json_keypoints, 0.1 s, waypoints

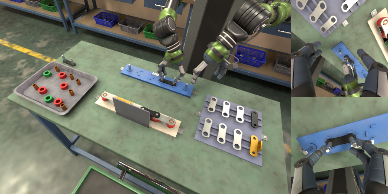R 289 -164 890, 7 -2 -100, -33 -94 0, 63, tips 0 -41 145, 12 46 146, -12 33 146. L 375 -20 1004, 0 0 -100, 57 -82 0, 92, tips 0 55 146, 12 -54 146, -12 -54 147. Base. Camera 874 -147 1439, -61 -15 -78, -26 97 2
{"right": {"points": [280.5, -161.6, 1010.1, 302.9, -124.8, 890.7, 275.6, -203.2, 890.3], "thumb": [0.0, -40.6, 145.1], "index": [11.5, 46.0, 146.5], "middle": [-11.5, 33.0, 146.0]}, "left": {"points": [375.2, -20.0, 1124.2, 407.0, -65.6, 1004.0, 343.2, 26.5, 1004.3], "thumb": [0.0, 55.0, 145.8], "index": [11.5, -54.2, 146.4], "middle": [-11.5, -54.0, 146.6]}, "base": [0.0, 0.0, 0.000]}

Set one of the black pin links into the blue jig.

{"right": {"points": [284.5, -162.6, 1009.8, 302.0, -131.5, 890.1, 279.1, -197.0, 889.8], "thumb": [0.0, -32.0, 144.2], "index": [11.5, 31.8, 145.6], "middle": [-11.5, 33.2, 146.0]}, "left": {"points": [375.5, -19.5, 1124.1, 407.2, -65.2, 1003.9, 343.5, 26.9, 1004.3], "thumb": [0.0, 55.3, 145.7], "index": [11.5, -54.0, 146.1], "middle": [-11.5, -54.0, 146.1]}, "base": [-0.2, 0.0, 0.000]}
